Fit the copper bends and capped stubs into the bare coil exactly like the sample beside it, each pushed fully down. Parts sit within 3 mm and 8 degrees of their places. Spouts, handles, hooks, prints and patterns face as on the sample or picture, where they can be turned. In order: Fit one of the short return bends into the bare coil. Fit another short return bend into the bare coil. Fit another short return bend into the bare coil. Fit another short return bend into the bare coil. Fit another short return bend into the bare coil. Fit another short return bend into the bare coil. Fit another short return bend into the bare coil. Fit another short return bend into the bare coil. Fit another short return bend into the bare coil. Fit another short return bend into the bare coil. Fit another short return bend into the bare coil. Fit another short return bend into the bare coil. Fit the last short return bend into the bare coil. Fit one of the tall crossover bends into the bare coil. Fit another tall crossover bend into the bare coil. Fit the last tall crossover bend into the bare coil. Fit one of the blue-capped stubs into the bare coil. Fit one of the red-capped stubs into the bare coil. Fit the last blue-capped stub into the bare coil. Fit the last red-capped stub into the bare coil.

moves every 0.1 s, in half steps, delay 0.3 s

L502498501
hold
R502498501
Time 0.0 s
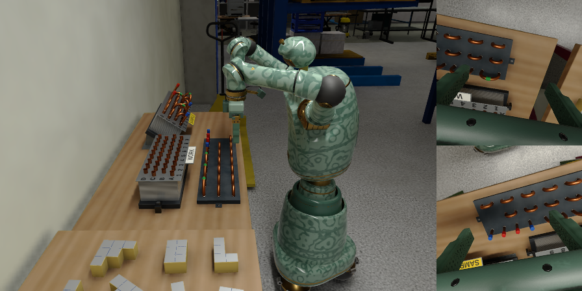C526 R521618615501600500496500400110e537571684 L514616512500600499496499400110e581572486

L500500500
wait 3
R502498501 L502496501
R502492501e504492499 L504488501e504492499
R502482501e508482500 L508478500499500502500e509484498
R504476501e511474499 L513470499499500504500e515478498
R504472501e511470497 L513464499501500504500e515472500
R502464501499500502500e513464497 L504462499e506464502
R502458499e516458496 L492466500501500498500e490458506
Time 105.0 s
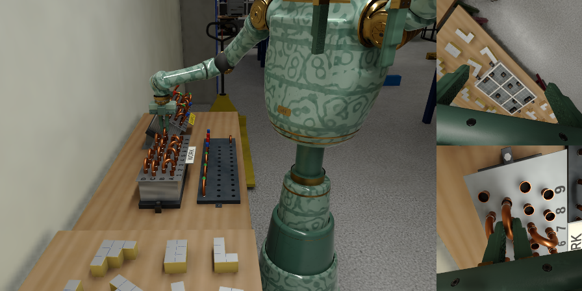C526 R440644587500600500600500500012e506575611 L548525376500600499554500416110e617476402

R502526502
R504526502
R506528502
hold
R504528502500500498500
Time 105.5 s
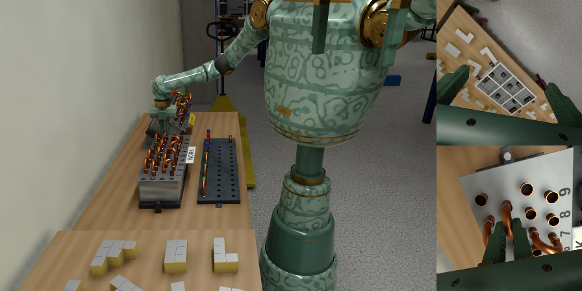C526 R440648587500600500600500500012e506577609 L548525376500600499554500416110e617476402

hold
R506526502
R504514502
R502504500500500498510
R502502500500500498509
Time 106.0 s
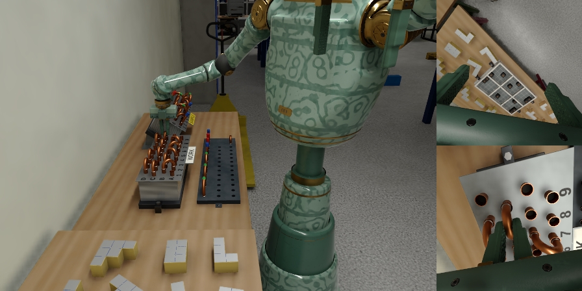C526 R440648587499600500600501500012e507577609 L549526376500600499554500416110e617476402

R500498500
hold
R500494500
R500476500
R504458504
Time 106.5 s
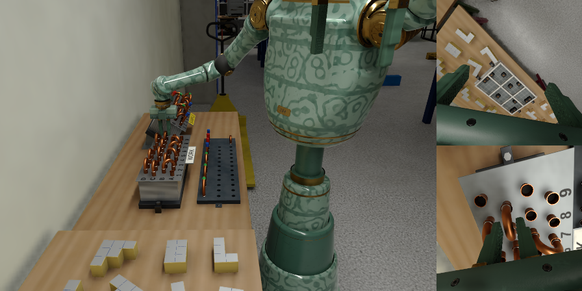C526 R440649587500600500600500500021e507577609 L548525376500600499554499416110e616476402

R529462522
R556476539500500500506e549480553
R575492551e567482556
R587506559e577480555
R588516562e583484547
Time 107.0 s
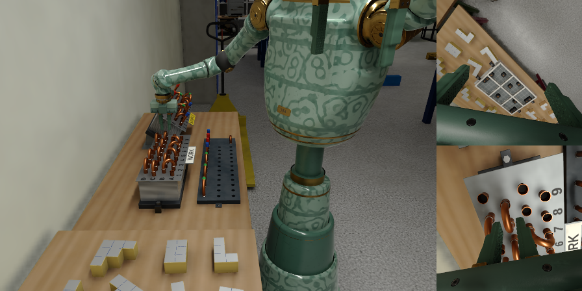C526 R442642589499600500600501500021e509573615 L548525376500600499554500416110e617476402

R588520562e586488535
R589524560e587492525
R586526561e585492515
R587528559e584494509
R587530559e582494503
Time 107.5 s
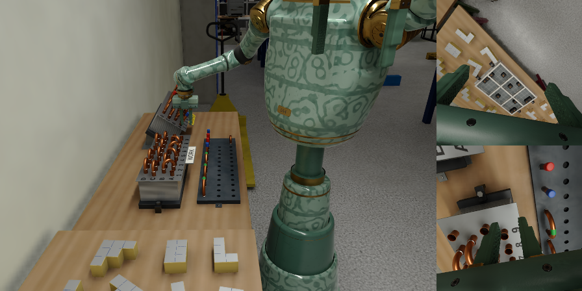C526 R465644604499600500600501500027e531569628 L548525376500600499554500416110e617476402

R585534557e576496497
R585538557502500498500e569494492
R583542557e561496490
R581546555e555500487
R575550551e543506485
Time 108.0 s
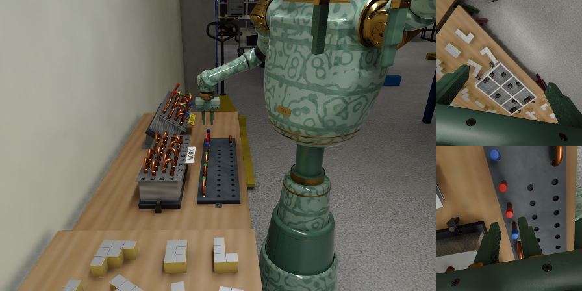C526 R488651621499600499600501500027e554567631 L548525376500600499554500416110e617476402

R565552544e531510482
R550550533
R533542522
R517524511
hold
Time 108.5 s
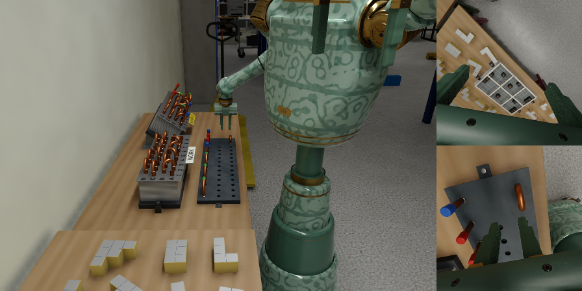C526 R509665635500600500600500500027e567567627 L548525376500600499554500416110e617476402

R500500500
hold
R500502500500500500496
R500518498
R500532498500500498492
R498530500
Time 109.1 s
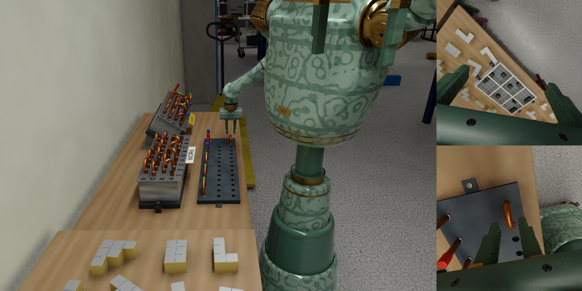C526 R514670638500600500600500500027e568570625 L548525376500600499554500416110e617476402

R498522500
hold
R502502500
hold
R500500500500500500481
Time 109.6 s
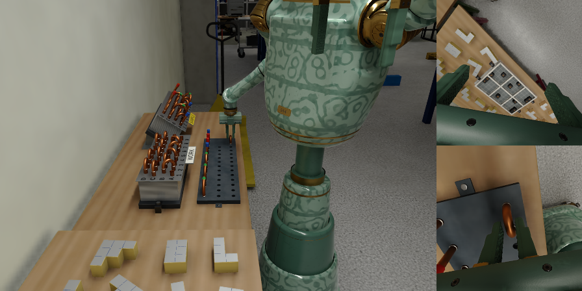C526 R514677638501600500600499500019e565574623 L548525376500600499554500416110e617476402

hold
R500496500
R500476500
R498454500500504502500
R487440491500514502500e519474513
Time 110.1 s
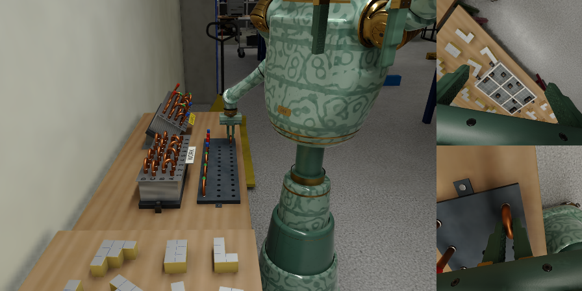C526 R514677638501600500600499500012e565574623 L548525376500600499554500416110e617476402

R471436478500526500500e511480511
R456436465498530500500e497486512
R445436457498530500500e483490513
R437442452500532500500e469498512
R433448448500532500500e459504512
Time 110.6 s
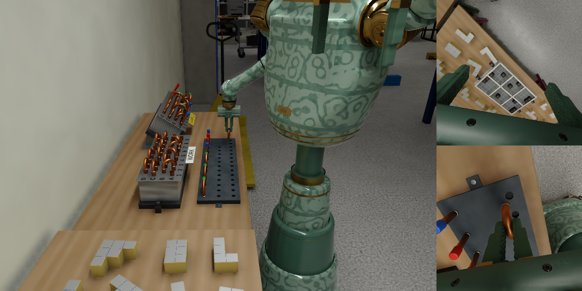C526 R511665636500600501599500489012e569568626 L548525376500600499554499416110e617476402

R431456444498532500500e449510509
R427460443498532500500e442512504
R427466443498532500500e434514502
R425470441500530500500e428514500
R426474439500530500500e422516493
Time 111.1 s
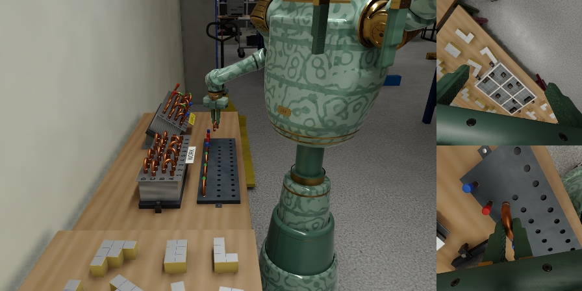C526 R494650622500600500592500460012e560568629 L548525376500600499554500416110e617476402

R423478441500532500500e419514487
R424484439498532500500e417514481
R424486439498532500500e419516475
R429494444500532500500
R435500448500530502500
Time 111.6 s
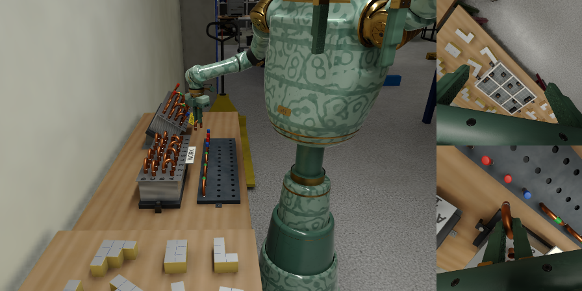C526 R473642606500600501576500435012e540572628 L548525376500600499554499416110e617476402

R450506459498526502500
R466512472498522502500
R483508485500514502500
R494502496500504500500
hold
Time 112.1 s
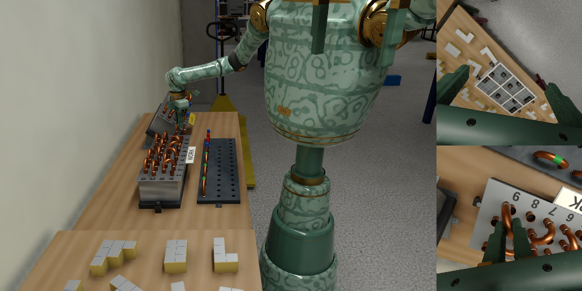C526 R455642592501600501555500416012e520576619 L548525376500600499554499416110e617476402

hold
hold
hold
R502504500
R502510498498500500500
R502514498
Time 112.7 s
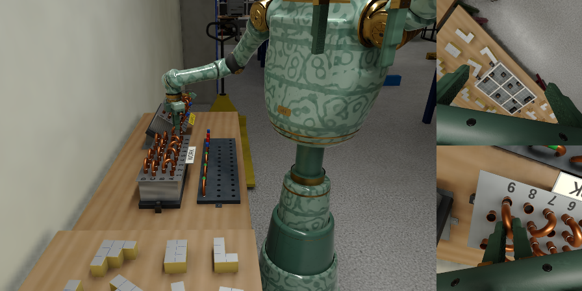C526 R452643590500600500550500413012e518577617 L548525376500600499554500416110e617476402

R500514500
R500518500
R500522500
R502528502
R504530502
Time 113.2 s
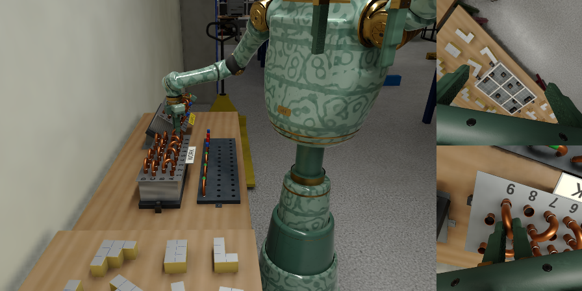C526 R453646590501600499550499413012e518578616 L548525376500600499554500416110e617476402

R506528502
hold
hold
hold
R504516502
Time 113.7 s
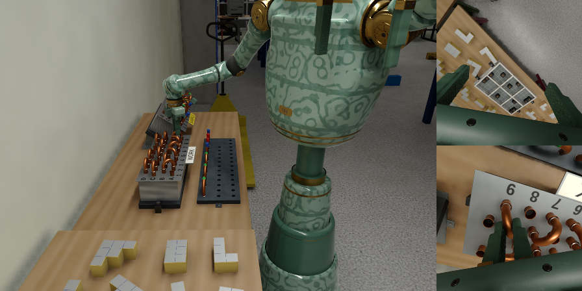C526 R452648589500600500550500413012e518579614 L549526376499600499554500416110e617476402

R504504502500500498510e506506496
R502502500498500498509e504504496
R500494500
R502472500
R504454496502498500500
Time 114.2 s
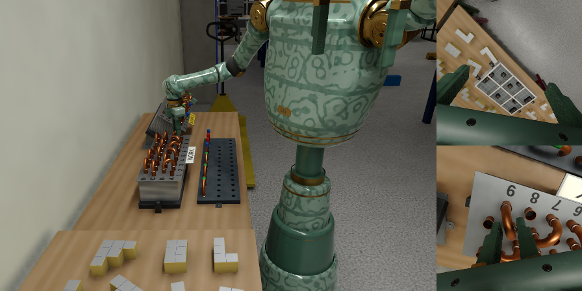C526 R453649590501600499550499413022e519580614 L548526376500600499554500416110e617476402

R519454477500486500500
R541466454500472500506
R554480435500464500500e516502507
R561492422500464500500e514512495
R559504413500464500500e509518485
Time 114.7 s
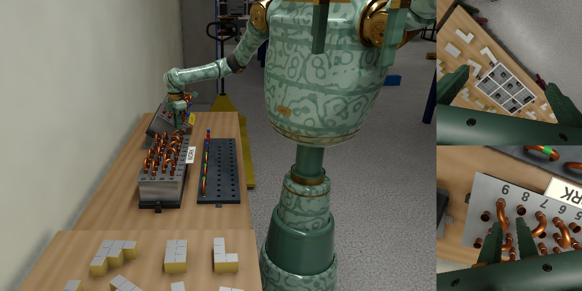C526 R456640586500600499556499417021e519577618 L548525376500600499554499416110e617476402

R555512413500464500500e504524474
R549520413500464498500e500530464
R544524411500466498500e497534456
R540530410500466500500e497538448
R536536410500464500500e500538442
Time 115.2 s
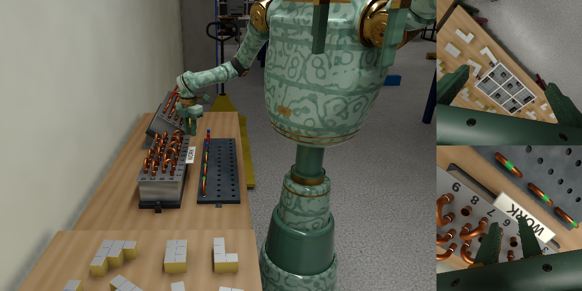C526 R471641564500600500581500441027e523580616 L548525376500600499554499416110e617476402

R529540412498464500500
R525546413498466500500
R521554421500466500500
R516556431500466500500
R511552449500470502500
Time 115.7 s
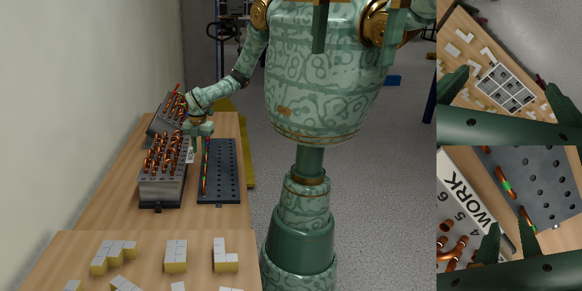C526 R481650539501600500596499472027e522590600 L548525376500600499554499416110e617476402

R506544468498476502500
R503524486498486500500
R500506496
R500500500
hold
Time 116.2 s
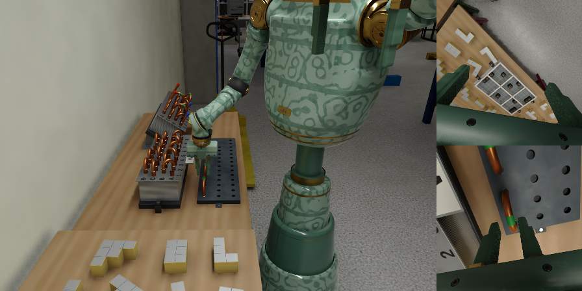C526 R484664525500600500600500499027e520595586 L548525376500600499554500416110e617476402

R500502502500500500496
R502516502
R502530500500500502496
R502530500
R500522502
R500510502
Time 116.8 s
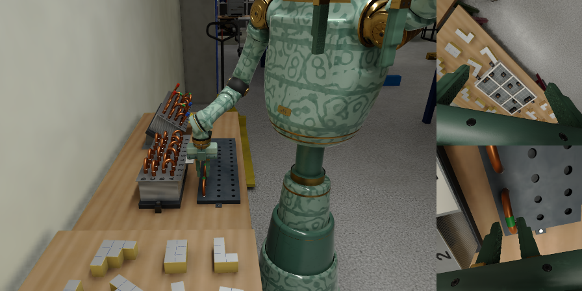C526 R484666525501600500600499500023e519595585 L548525376500600499554500416110e617476402

hold
hold
R500500500500500500481
hold
hold
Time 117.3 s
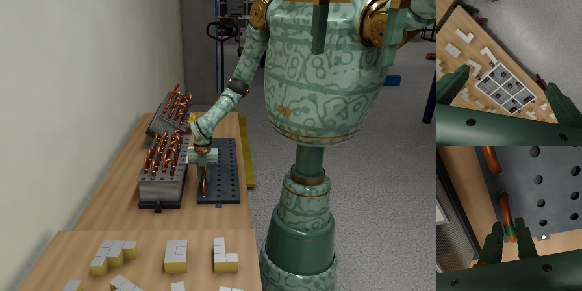C526 R485671525500600500600500499019e520596584 L548525376500600499554500416110e617476402

hold
R502488500
R502466500
R500448502500492500500
R500440500500476500500
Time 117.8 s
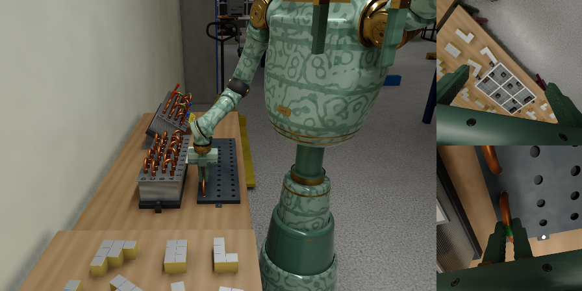C526 R485671525500600500600500499012e520596584 L548525376500600499554500416110e617476402

R498438500500464498500
R496432502502462498500
R492428502502462500500e475486513
R490428501500462500500e473486510
R488426503500462498500
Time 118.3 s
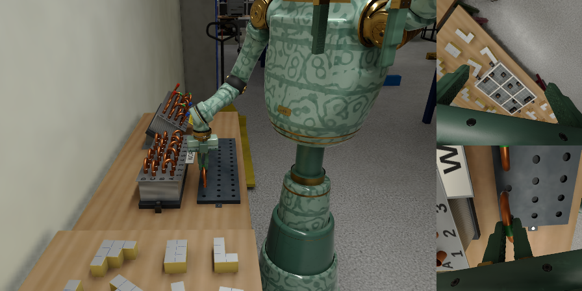C526 R484656525500600500598500519012e517593588 L548525376500600499554500416110e617476402

R484428505500462498500
R478430505500462500500
R474432504500462500500
R467436508500462500500
R459442510500462500500e462470502
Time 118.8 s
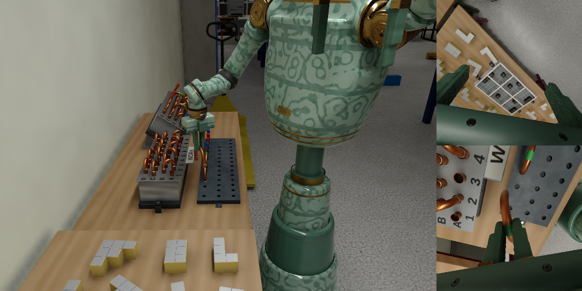C526 R481636526500600500585500553012e508588592 L548525376500600499554500416110e617476402

R449452513500462500500e468474498
R441464514500462500500e472478496
R435484516500462500500e483490491
R433506516500462500500
R437526516500462502500
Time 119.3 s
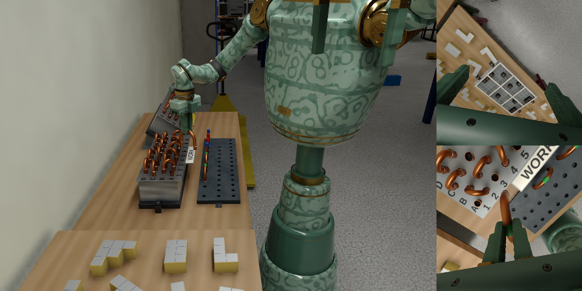C526 R469620528500600500560500580012e497580594 L548525376500600499554500416110e617476402

R445542515500462502500
R457552511500464502500
R467556508500462502500
R478550507500464502500
R488540503500470502500
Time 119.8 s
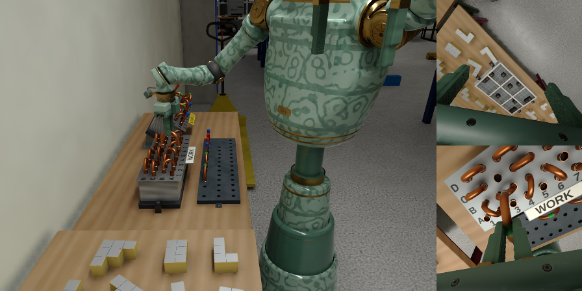C526 R452626532501600500527500596012e496580589 L548525376500600499554500416110e617476402

R496528502500480502500
hold
R500502500500498500500
hold
hold
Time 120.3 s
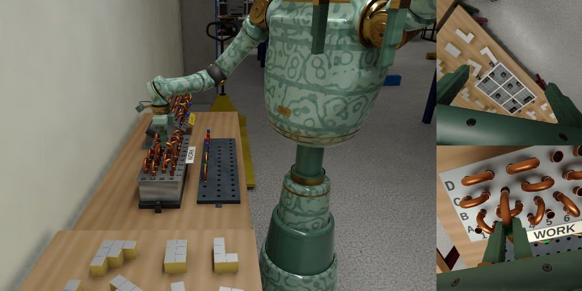C526 R448637533500600500501500600012e497583586 L548525376500600499554500416110e617476402

R500504500
R500510502498500500500
R500514502
R500516500
R500518500e509508491
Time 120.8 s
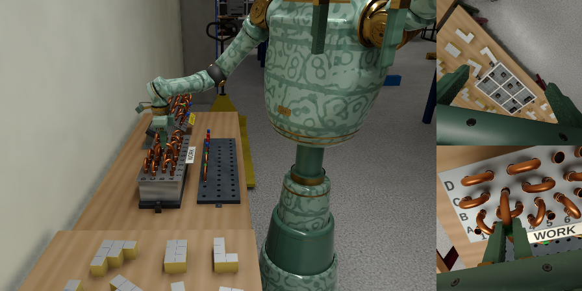C526 R448637533500600500500500600012e497583586 L548525376500600499554500416110e617476402

R500520500
R502526502
R504528504
R504528504
hold
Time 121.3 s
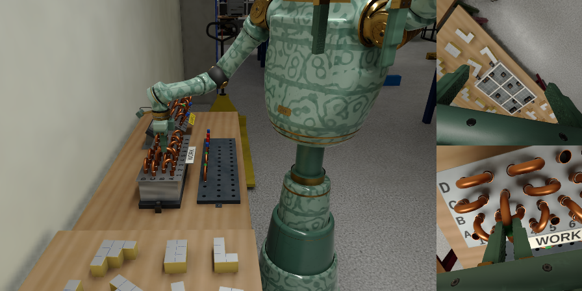C526 R448642533500600499500501600012e499584584 L548525376500600499554500416110e617476402

hold
hold
R502514502
R502504502502500498510
R502502502
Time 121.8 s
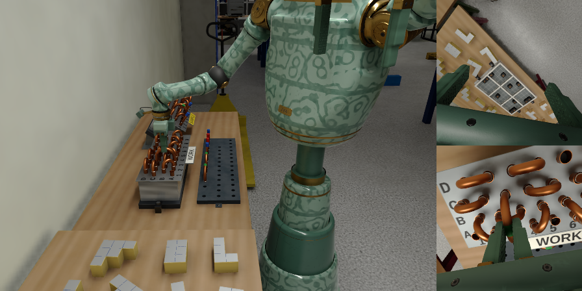C526 R448642533500600499500501600012e499584584 L549526376500600499554500416110e617476402

R500498500
hold
R502494500
R500478500
R502460502500502500500
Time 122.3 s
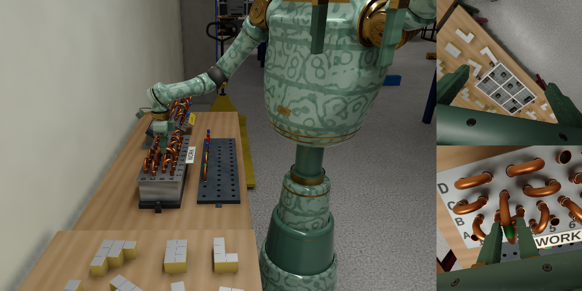C526 R448642533501600499500501600022e499584584 L548525376500600499554499416110e617476402

R513466509500516500500
R529482514500532500505
R539494518500538500500
R543500521500538500500e530510532
R545506523500538498500e532510530
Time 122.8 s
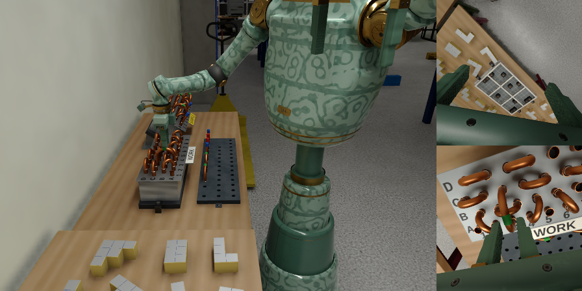C526 R450636534500600499509501600023e498583587 L548525376500600499554500416110e617476402

R545508523500538498500e532508530
R543512521500538500500
R541516521500538500500
R541520521500538498500
R541522521500538498500
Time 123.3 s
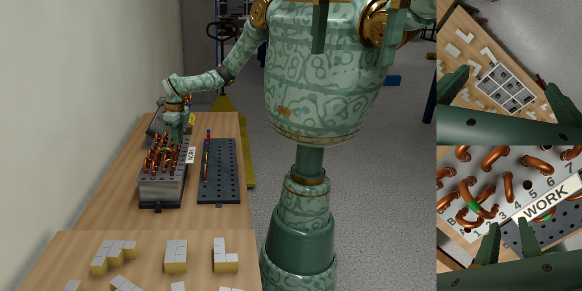C526 R462637540500600499544501590027e506585596 L548525376500600499554500416110e617476402

R539524518500538500500
R537528518502538500500e541512511
R535532516502538498500e542514505
R531534516500538500500e542512505
R529536514500536500500e540512502
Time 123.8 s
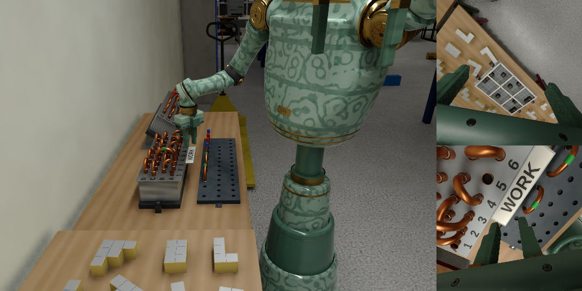C526 R472642545500600499574501568027e516587603 L548525376500600499554500416110e617476402

R527538514500538500500
R523540511500538500500
R521542511500538500500
R517542509500538500500
R514540507502536500500
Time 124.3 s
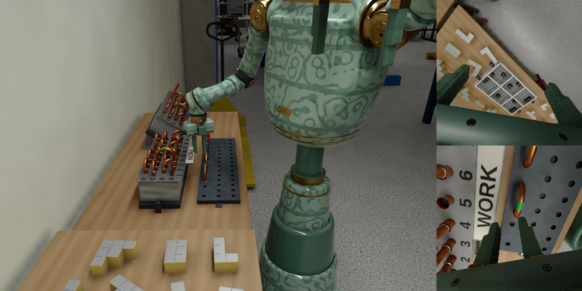C526 R481653549500600500593500536027e527590603 L548525376500600499554500416110e617476402

R510534505502532500500
R506526502500526500500
R504514502500514500500
R502504502500504500500
hold
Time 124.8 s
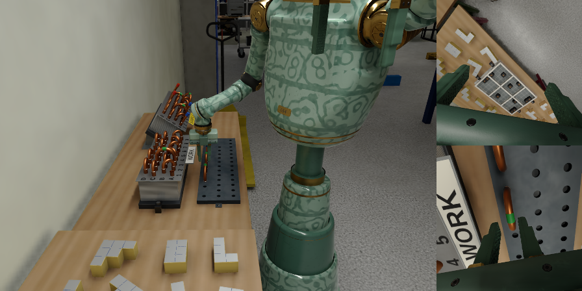C526 R484663551500600500600500503027e535593600 L548525376500600499554500416110e617476402

hold
R500516500500500500496
R500530500500498500492
R500528498
R500520498
R500510500
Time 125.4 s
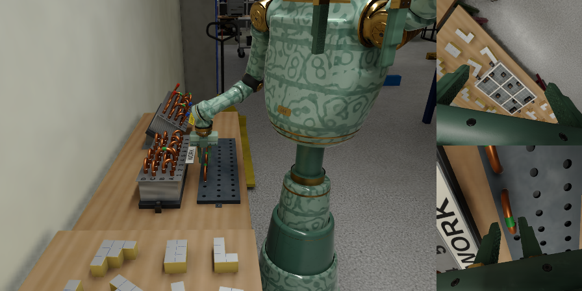C526 R485666552500600500600500499023e535594599 L548525376500600499554500416110e617476402

hold
hold
R500500500500500500482
hold
hold
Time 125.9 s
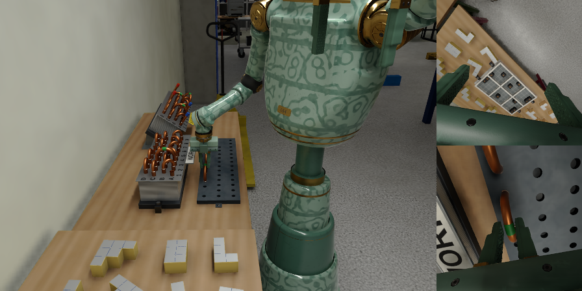C526 R485671551500600500600500500019e535594598 L548525376500600499554500416110e617476402

hold
R502496500
R502476500e508500502
R500454502500498500500
R500440502500484500500
R498434502500470500500
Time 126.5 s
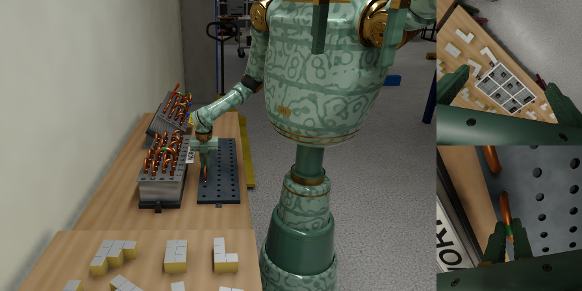C526 R485670551500600500600500500012e535594598 L548525376500600499554500416110e617476402

R494428506500464500500
R491424509500462500500
R489422513500460498500e470474532
R485422517500462498500
R481422521500462500500
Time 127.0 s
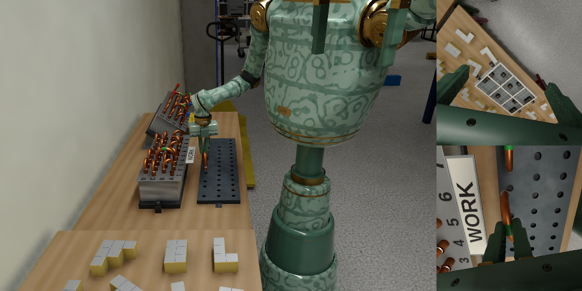C526 R484652552500600500597500523012e533591604 L548525376500600499554500416110e617476402

R474426526500462500500
R466432530500462500500e458456533
R460436534500462500500e460458528
R452444535500462500500e462460524
R444454535500462500500e463464514
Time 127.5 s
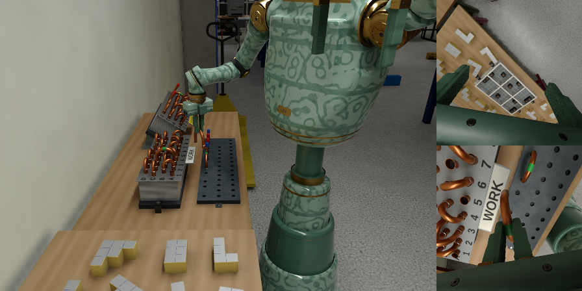C526 R479631558500600500583500556012e523581615 L548525376500600499554500416110e617476402

R434468532500462500500e466476502
R428482528502462500500e467490488
R425498519500462500500e468506472
R423512511500462502500e468518460
R430530502500462502500e473528450
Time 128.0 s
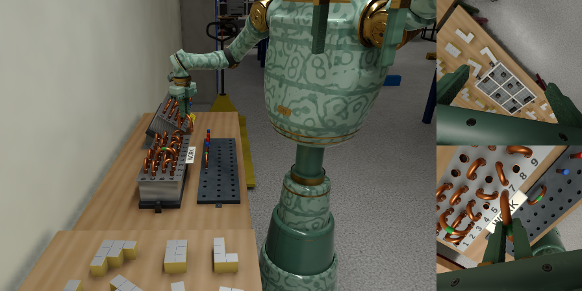C526 R463619567501600500557500582012e513571620 L548525376500600499554500416110e617476402

R436544496500462502500
R448554493500462502500
R464558494502462502500
R482550497502468504500
R492538498500474504500
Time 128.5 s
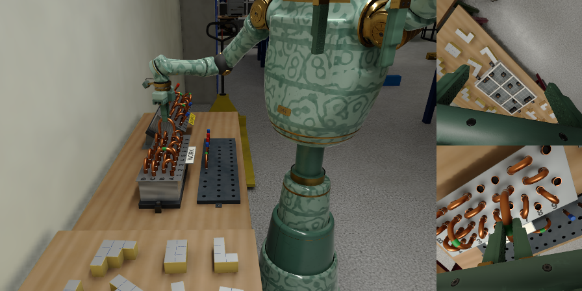C526 R444626569501600500523500597012e505576608 L548525376500600499554499416110e617476402

R500522498500484502500
hold
hold
R500500500
hold
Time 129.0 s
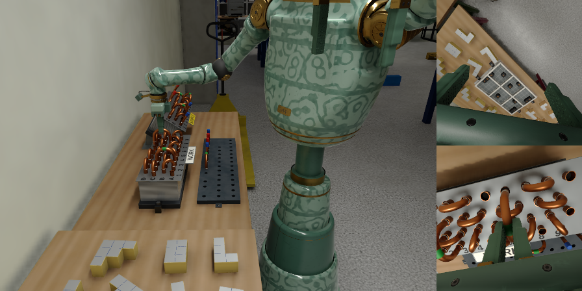C526 R440636568500600500500500600012e503580601 L548525376500600499554500416110e617476402

R500506500498502498500
R500512500496502498500
R500514500
R500514500
R502516500
R502520500
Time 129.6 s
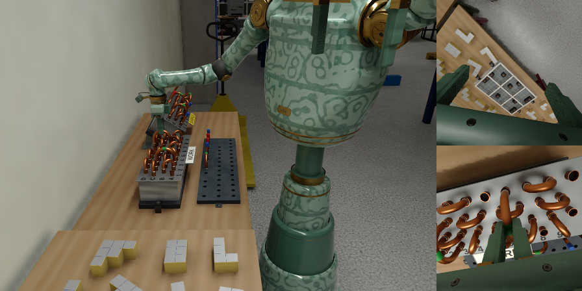C526 R440638568501600499501501600012e503580601 L548525376500600499554500416110e617476402

R502526502e505512488
R504528502
R504528502
hold
hold
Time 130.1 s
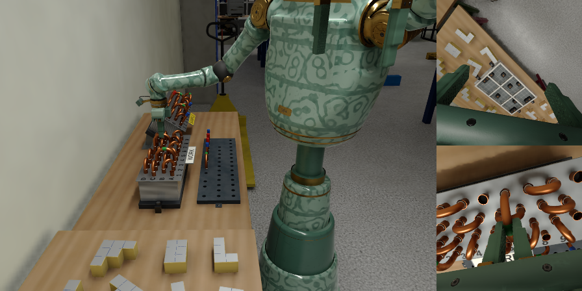C526 R440642568500600498501502600012e504582599 L549525376500600499554500416110e617476402

R502516502
R502506500500500498510
R502502500500500498509
hold
R500498500
